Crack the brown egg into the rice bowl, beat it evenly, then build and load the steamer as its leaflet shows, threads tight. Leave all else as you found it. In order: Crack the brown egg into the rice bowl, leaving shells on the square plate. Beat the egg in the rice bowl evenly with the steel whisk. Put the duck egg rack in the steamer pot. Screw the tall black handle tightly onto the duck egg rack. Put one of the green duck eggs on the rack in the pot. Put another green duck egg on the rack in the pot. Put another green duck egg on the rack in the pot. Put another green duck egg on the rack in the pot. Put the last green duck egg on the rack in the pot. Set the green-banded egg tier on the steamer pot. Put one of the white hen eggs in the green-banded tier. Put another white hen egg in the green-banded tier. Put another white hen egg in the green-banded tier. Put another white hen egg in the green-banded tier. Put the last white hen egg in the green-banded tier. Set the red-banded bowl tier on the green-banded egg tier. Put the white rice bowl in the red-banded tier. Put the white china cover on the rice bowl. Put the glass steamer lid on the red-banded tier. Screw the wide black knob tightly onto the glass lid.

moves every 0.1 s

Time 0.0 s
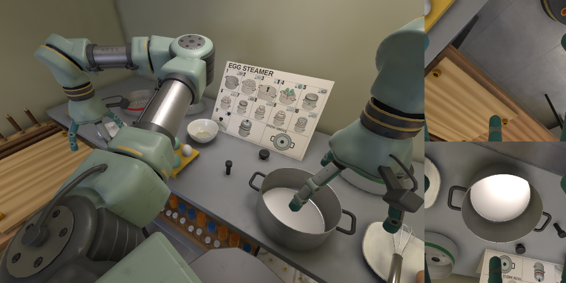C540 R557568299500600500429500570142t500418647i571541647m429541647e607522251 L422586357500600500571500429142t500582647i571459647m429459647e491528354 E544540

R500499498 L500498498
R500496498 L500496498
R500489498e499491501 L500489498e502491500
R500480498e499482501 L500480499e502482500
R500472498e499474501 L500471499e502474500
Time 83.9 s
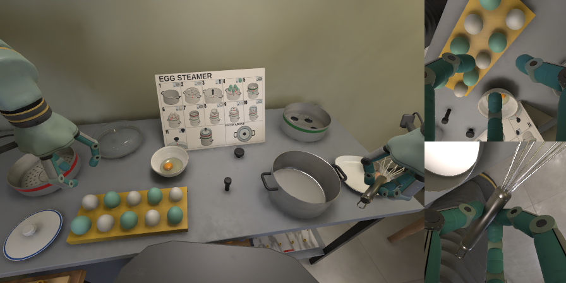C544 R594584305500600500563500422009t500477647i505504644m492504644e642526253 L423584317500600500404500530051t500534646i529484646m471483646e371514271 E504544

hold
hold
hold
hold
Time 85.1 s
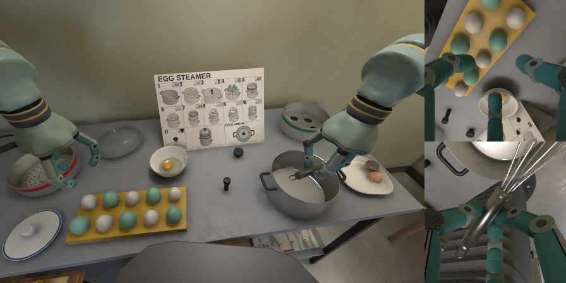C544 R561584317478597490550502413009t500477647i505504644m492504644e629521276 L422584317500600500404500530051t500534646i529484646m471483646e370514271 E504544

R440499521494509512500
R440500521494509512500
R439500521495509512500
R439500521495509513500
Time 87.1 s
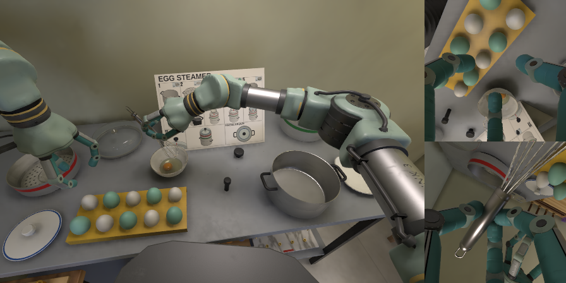C544 R456585354415553502498501400009t500477647i505504644m492504644e569552320 L423584317500600500404500530051t500534646i529484646m471483646e371514270 E504544

R480509506501504506500
R492504502
hold
hold
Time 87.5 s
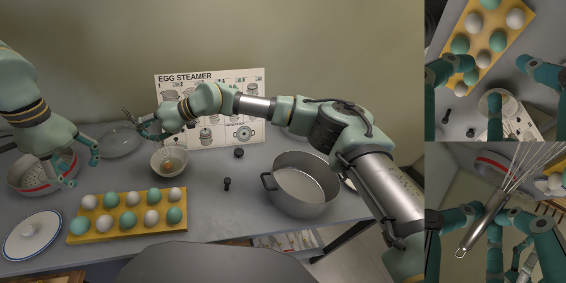C544 R451587356413548505495502400009t500477647i505504644m492504644e565556320 L423584317500600500404500530051t500534646i529484646m471483646e371514270 E504544

hold
hold
hold
R502498498
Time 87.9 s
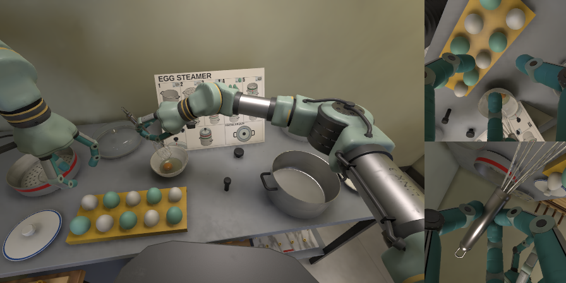C544 R451587356413549505495502400009t500477647i505504644m492504644e565556320 L423584317500600500404500530051t500534646i529484646m471483646e371514270 E504544

R503497498
hold
hold
hold
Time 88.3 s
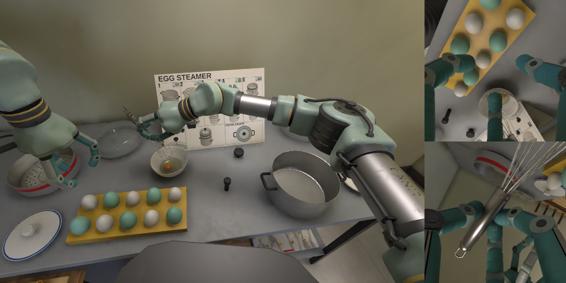C544 R451587356413549505495502400009t500477647i505504644m492504644e565556320 L423584317500600500404500530051t500534646i529484646m471483646e371514270 E504544

R501511498500500499500
R501524498501499498500
R501534498
R501532498
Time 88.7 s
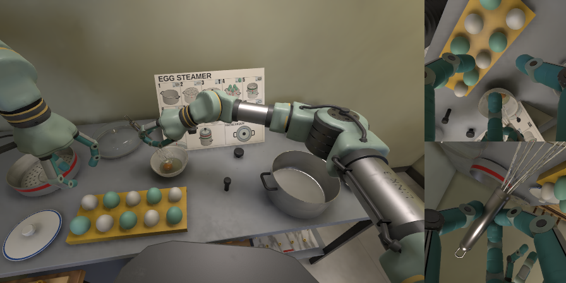C544 R451595356414550505496503400009t500477647i505504644m492504644e565560320 L423584317500600500404500530051t500534646i529484646m471483646e371514270 E504544

R501527498501500500500
R501522498
R501513498
hold
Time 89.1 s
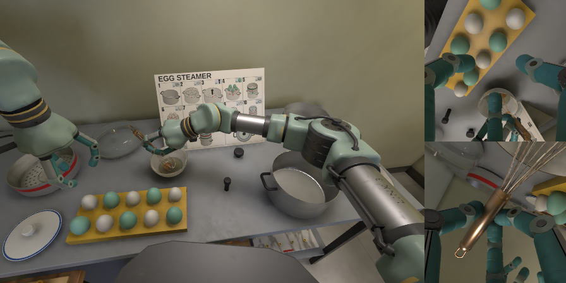C544 R451603356414550505496503400009t500477647i505504644m492504644e564566319 L423584317500600500404500530051t500534646i529484646m471483646e371514270 E504544

hold
hold
hold
hold
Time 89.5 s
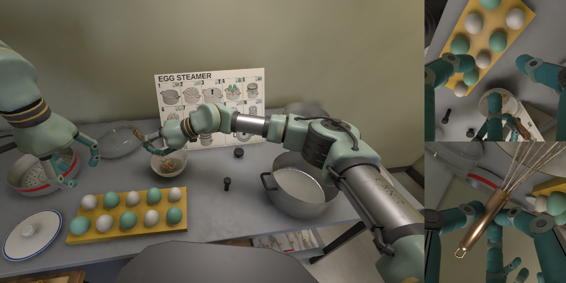C544 R451603356414550505496503400009t500477647i505504644m492504644e564566319 L423584317500600500404500530051t500534646i529484646m471483646e371514270 E504544

hold
hold
R499498509
R497498514
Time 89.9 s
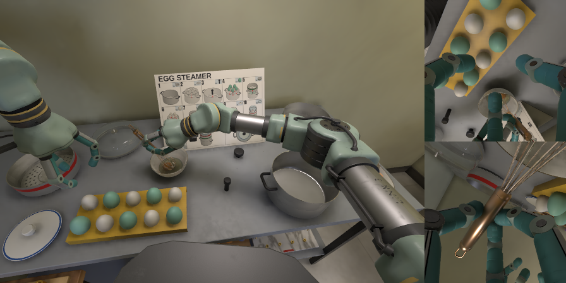C544 R451603357414550505496504400009t500477647i505504644m492504644e564566319 L423584317500600500404500530051t500534646i529484646m471483646e371514270 E504544

R489498498
R487499475
R508499472
R533498490
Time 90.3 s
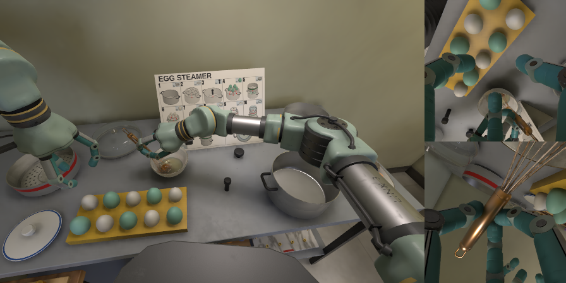C544 R450603352414550505496504400009t500477647i505504644m492504644e563565319 L423584317500600500404500530051t500534646i529484646m471483646e371514270 E504544

R526498520
R497498532
R472498509
R472499476
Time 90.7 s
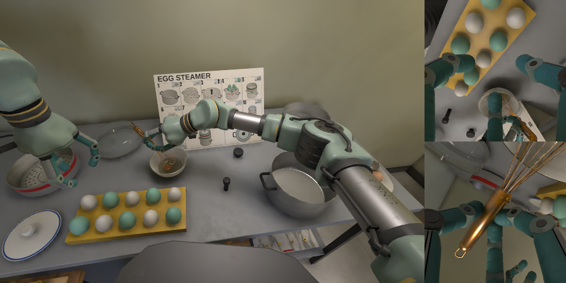C544 R449603359414550505496503400009t500477647i505504644m492504644e560567319 L422584317500600500404500530051t500534646i529484646m471483646e370514270 E504544

R504499467
R534497486
R528497518
R498498532
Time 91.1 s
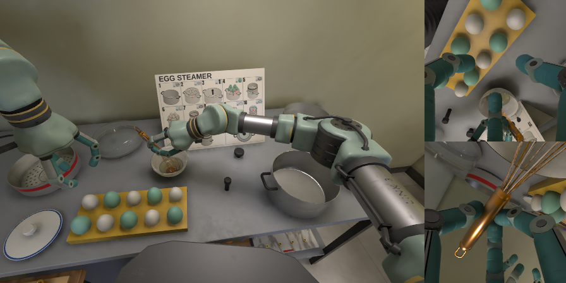C544 R455603357414550506495504400009t500477647i505504644m492504643e568565319 L423584317500600500404500530051t500534646i529484646m471483646e371514271 E504544

R471499510
R471499477
R503499467
R534497485
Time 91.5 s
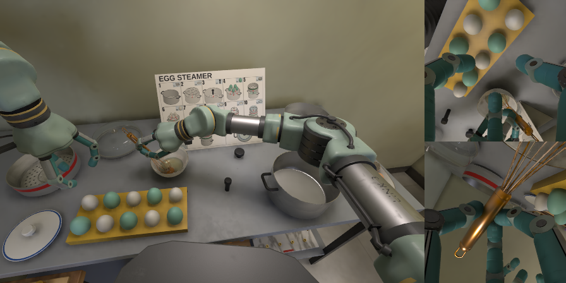C544 R450603352414550505496504400009t500477647i505504644m492504643e563565319 L423584317501600500404501530051t500534646i529484646m471483646e372514270 E504544

R529497518
R499498533
R472499510
R471499477
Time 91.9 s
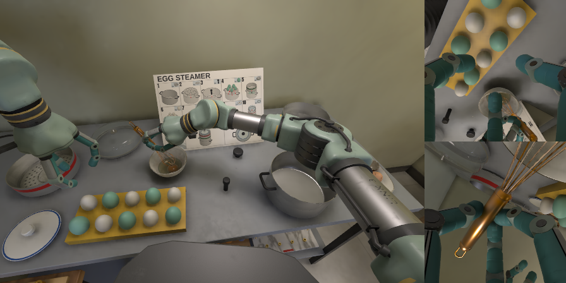C544 R449603359414550505496503400009t500477647i505504644m492504643e560567319 L422584317500600500405500530051t500534646i529484646m471483646e370514270 E504544

R503499467
R533497485
R529497518
R498498532
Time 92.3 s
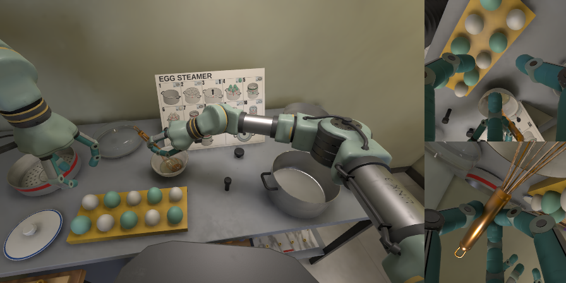C544 R456603355414550506495504400009t500477647i505504644m492504643e569565319 L423584317500600500404500530051t500534646i529484646m471483646e371514271 E504544

R472500510
R471500477
R503499467
R533496485
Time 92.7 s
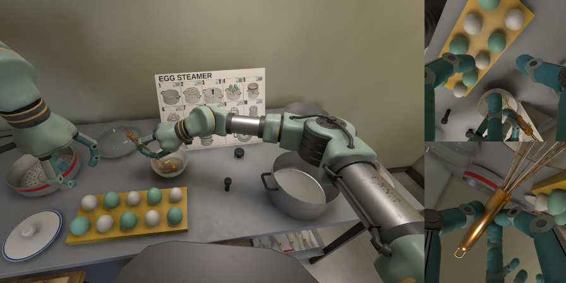C544 R450603352414550505496503400009t500477647i505504644m492504643e563564319 L423584317501600500404501530051t500534646i529484646m471483646e372514270 E504544

R528497518
R499498533
R472500510
R471499477
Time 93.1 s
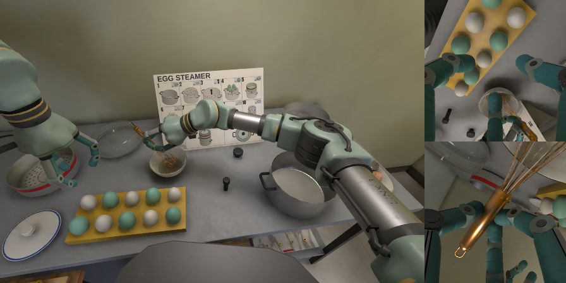C544 R449603359414550505496503400009t500477647i505504644m492504643e560567319 L422584317500600500405500530051t500534646i529484646m471483646e370514270 E504544

R503498467
R534496485
R529497517
R499498532
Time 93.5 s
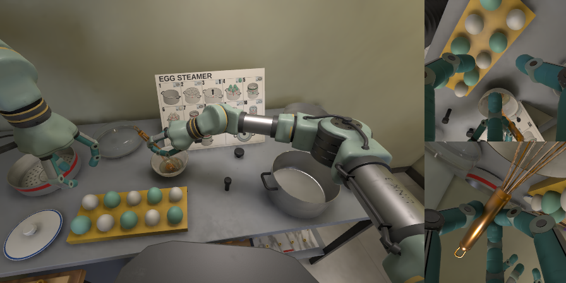C544 R456603355414550506495504400009t500477647i505504644m492504643e569565319 L423584317500600500404500530051t500534646i529484646m471483646e371514271 E504544

R472500510
R471500477
R502499467
R533497485
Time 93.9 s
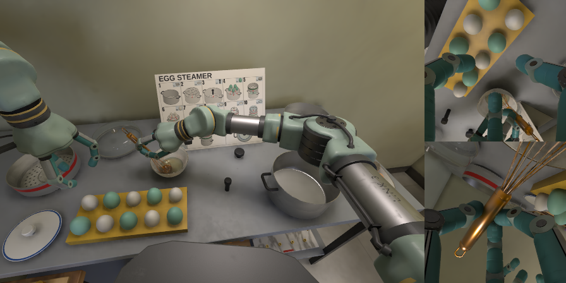C544 R450603352414550505496503400009t500477647i505504644m492504643e563564319 L423584317501600500404501530051t500534646i529484646m471483646e372514270 E504544

R529497518
R500498533
R475499512
R473499481
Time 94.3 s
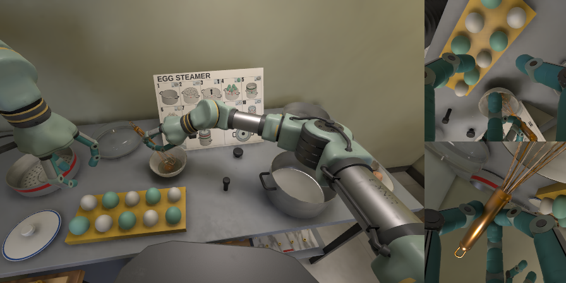C544 R450603360413550505496503400009t500477647i505504644m492504643e560567319 L422584317500600500405500530051t500534646i529483646m471483646e370514270 E504544

R492498474
R510497489
R517497504
R511499504
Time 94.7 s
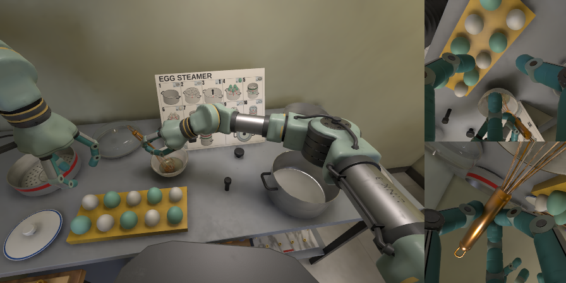C544 R451603356414550506496504400009t500477647i505504644m492504643e564565320 L423584317500600500404500530051t500534646i529484646m471483646e371514271 E504544

hold
hold
hold
hold
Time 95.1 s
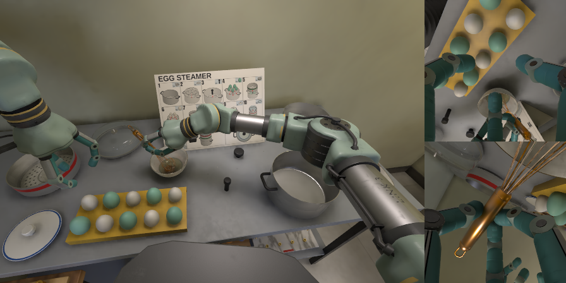C544 R451603356414550505496503400009t500477647i505504644m492504643e564565319 L423584317500600500404500530051t500534646i529484646m471483646e371514270 E504544

hold
hold
R502497498
hold
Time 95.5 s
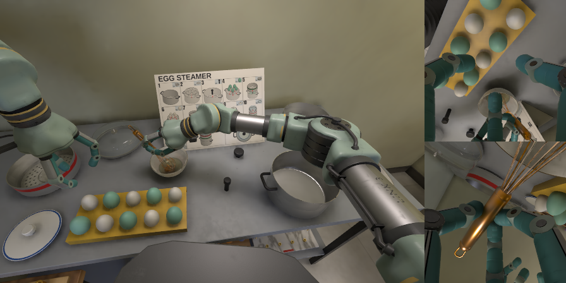C544 R451603356414550505496503400009t500477647i505504644m492504643e564565319 L423584317500600500404500530051t500534646i529484646m471483646e371514270 E504544

hold
hold
hold
hold
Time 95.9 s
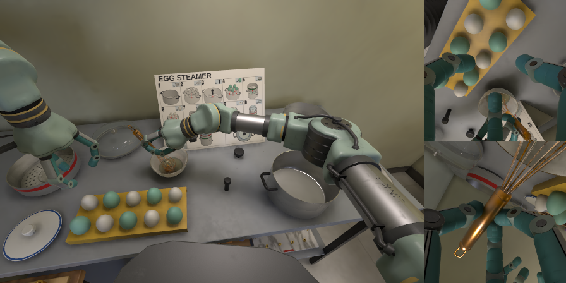C544 R451603356414550505496503400009t500477647i505504644m492504643e564565319 L423584317500600500404500530051t500534646i529484646m471483646e371514270 E504544

R500499509
R497499514
R489499498
R486498475
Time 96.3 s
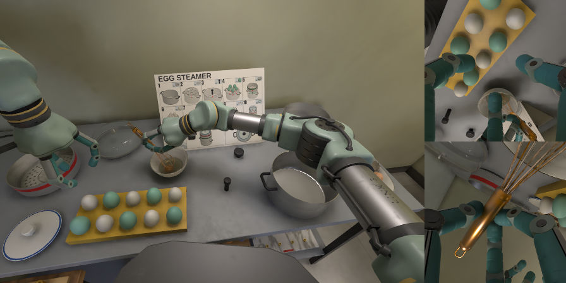C544 R449603357414550505496503400009t500477647i505504644m492504643e561566319 L423584317500600500404500530051t500534646i529484646m471483646e371514270 E504544

R508498472
R533497490
R526498520
R497498533
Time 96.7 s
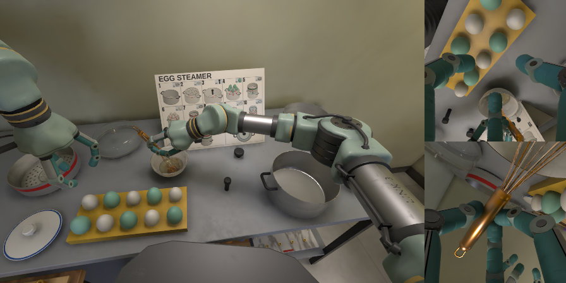C544 R455603357414550506495504400009t500477647i505504644m492504643e568564319 L423584317500600500404500530051t500534646i529484646m471483646e371514271 E504544

R472499509
R472500476
R504498467
R534497485
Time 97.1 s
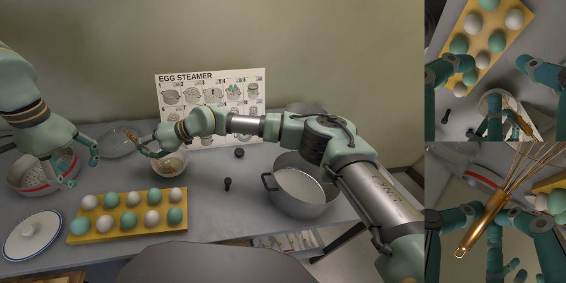C544 R450603352414550505496504400009t500477647i505504644m492504643e563564319 L423584317501600500404501530051t500534646i529484646m471483646e372514270 E504544

R529497518
R498498532
R472499510
R471500477
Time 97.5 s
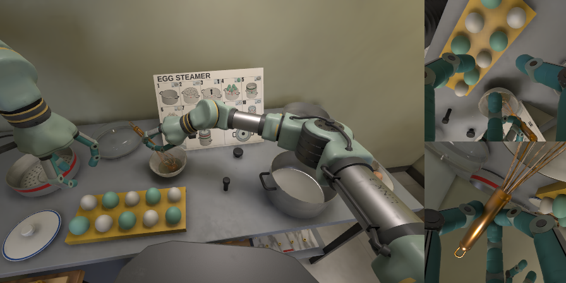C544 R449603359414550505496503400009t500477647i505504644m492504643e560566319 L422584317500600500404500530051t500534646i529484646m471483646e370514270 E504544

R503499468
R534497485
R529497518
R499498532
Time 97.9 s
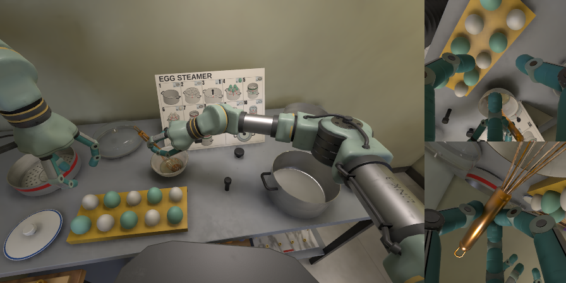C544 R455603357414550506495504400009t500477647i505504644m492504643e569564319 L423584317500600500404500530051t500534646i529484646m471483646e371514271 E504544

R472499510
R471500477
R502498468
R533497485
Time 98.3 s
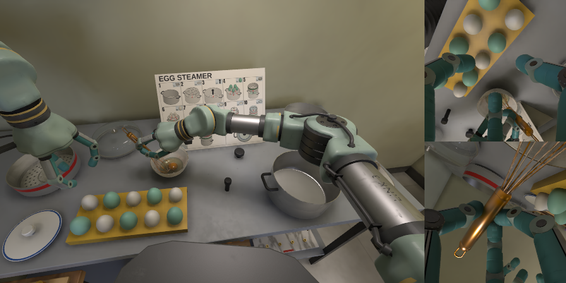C544 R450603352414550505496503400009t500477647i505504644m492504643e563564319 L423584317501600500404501530051t500534646i529484646m471483646e372514270 E504544

R529498517
R499498532
R472499510
R471499477
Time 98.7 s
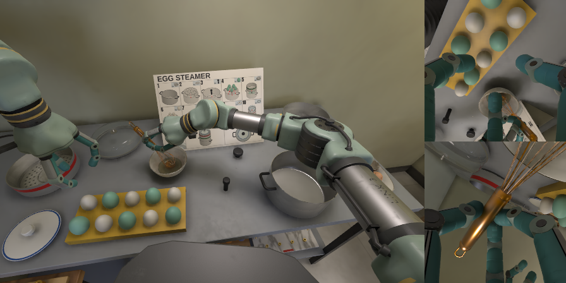C544 R449603359414550505496503400009t500477647i505504644m492504643e560566319 L422584317500600500405500530051t500534646i529484646m471483646e370514270 E504544

R503499467i495483492m504488495
R533497485
R528498518
R499498532
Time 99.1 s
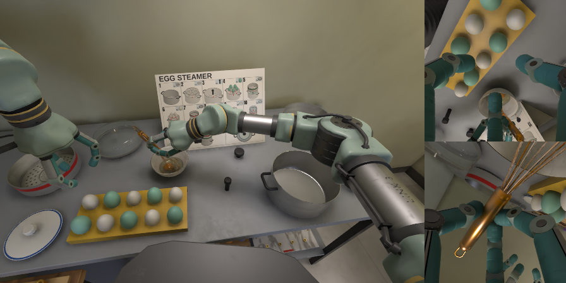C544 R455603357414550506495504400009t500477647i505504644m492504644e568564320 L423584317500600500404500530051t500534646i529483646m471483646e371514271 E504544

R473499510
R471499477
R502498468
R533497485
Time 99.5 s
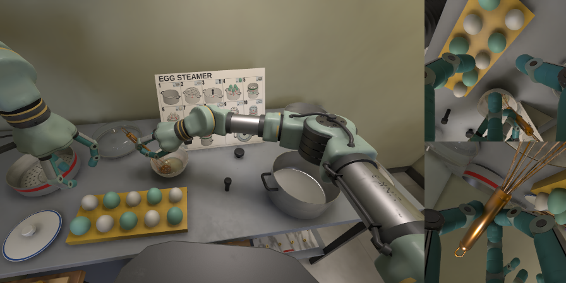C544 R450603352414550505496503400009t500477647i505504644m492504644e563563319 L423584317501600500404501530051t500534646i529484646m471483646e372514270 E504544

R529498518
R499498532
R472499510
R471500477
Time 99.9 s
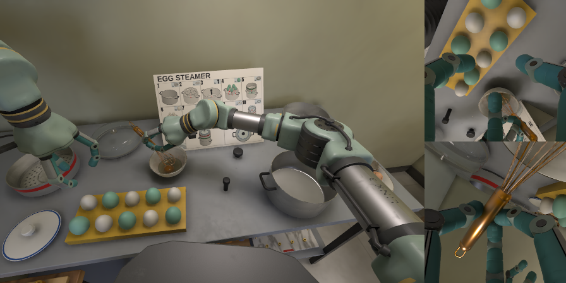C544 R448603359414550505496503400009t500477647i505504644m492504644e560566319 L422584317500600500405500530051t500534646i529484646m471483646e370514270 E504544

R503499467
R534497485
R529497518
R499498533
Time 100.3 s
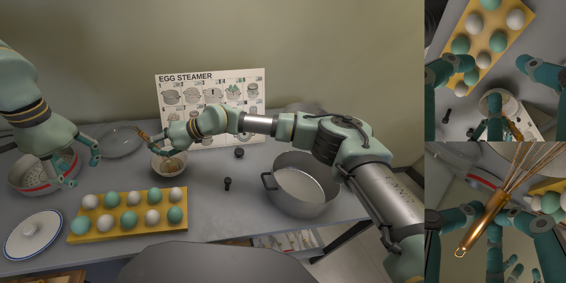C544 R456603355414550506495504400009t500477647i505504644m492504644e569564319 L423584317500600500404500530051t500534646i529484646m471483646e371514271 E504544

R475499512
R473500480
R492498474
R510497489
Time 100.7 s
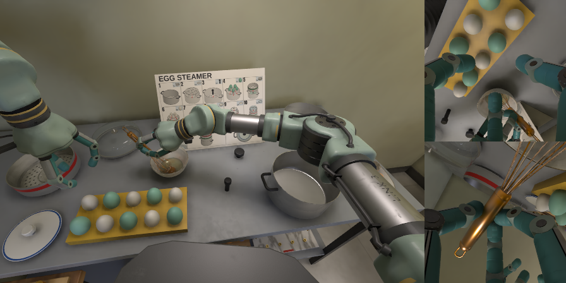C544 R448603354414550505496503400009t500477647i505504644m492504644e562564319 L423584317501600500404501530051t500534646i529484646m471483646e371514270 E504544

R517497504
hold
hold
hold
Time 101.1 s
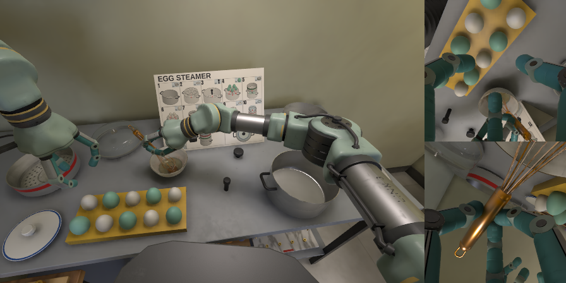C544 R451603356414550505496503400009t500477647i505504644m492504644e564564319 L423584317500600500405500530051t500534646i529484646m471483646e370514270 E504544

hold
hold
hold
R501498509
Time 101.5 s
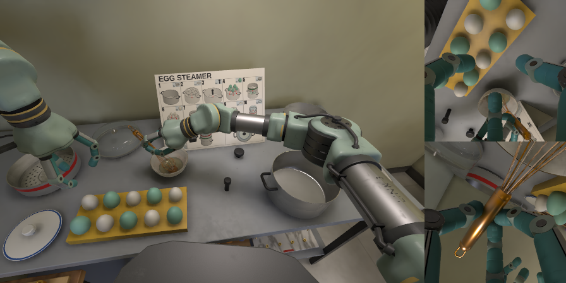C544 R451603356414550505496504400009t500477647i505504644m492504644e564564320 L423584317500600500404500530051t500534646i529484646m471483646e371514270 E504544

R497499515
R489499499
R486498475
R508497471
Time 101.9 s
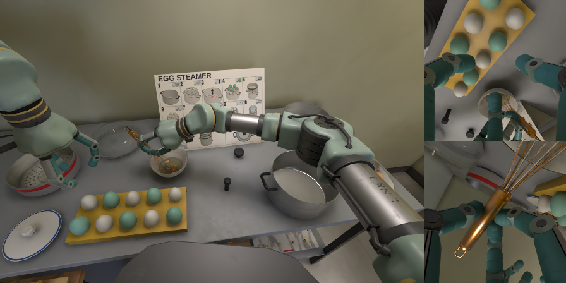C544 R447603354414550505496503400009t500477647i505504644m492504644e561564319 L423584317500600500404500530051t500534646i529484646m471483646e371514270 E504544

R533497489
R526498520
R497499533
R472499510
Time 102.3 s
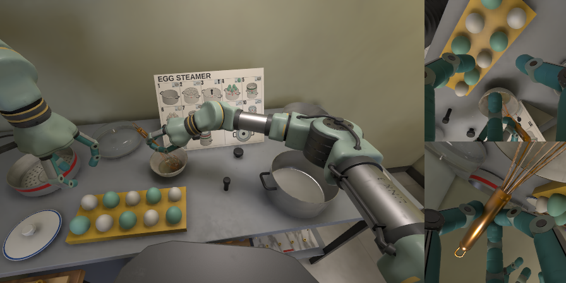C544 R452603360413550505496503400009t500477647i505504644m492504644e564565319 L422584317500600500405500530051t500534646i529483646m471483646e370514271 E504544

R472499476
R503498467
R534497485
R528498518
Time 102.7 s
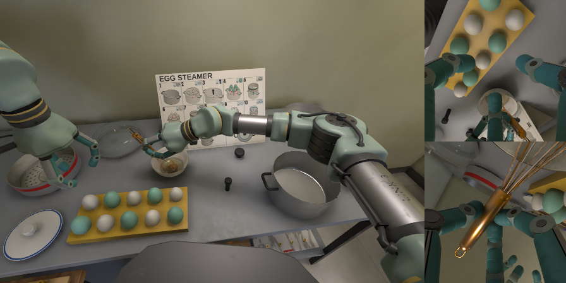C544 R454603353414550506496504400009t500477647i505504644m492504644e567563320 L423584317501600500404501530051t500534646i529484646m471483646e372514271 E504544

R499498533
R472499510
R471499477
R502499467
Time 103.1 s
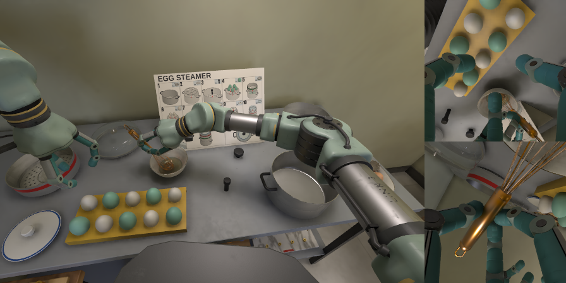C544 R447603354414550505496503400009t500477647i505504644m492504644e560565319 L422584317500600500404501530051t500534646i529484646m471483646e371514270 E504544

R533497485
R529498518
R499498532
R472499510
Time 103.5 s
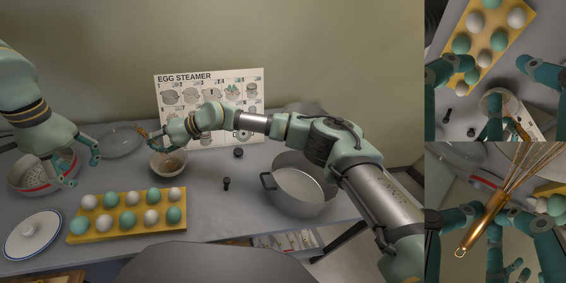C544 R452603360413550505496503400009t500477647i505504644m492504644e564565320 L422584317500600500405500530051t500534646i529484646m471483646e370514271 E504544

R471499477
R503498468
R533497485
R528497517
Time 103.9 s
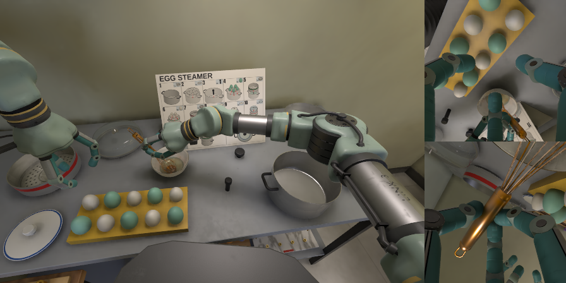C544 R454603353414550506496504400009t500477647i505504644m492504644e567563320 L423584317501600500404501530051t500534646i529484646m471483646e372514270 E504544

R499498532
R472499510
R471500477
R502499467
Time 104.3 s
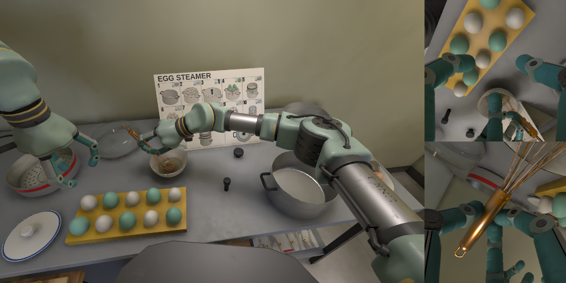C544 R447604357414550505496503400009t500477647i505504644m492504644e559565319 L422584317500600500404500530051t500534646i529484646m471483646e370514270 E504544

R533497485
R529497518
R499498532
R472499510
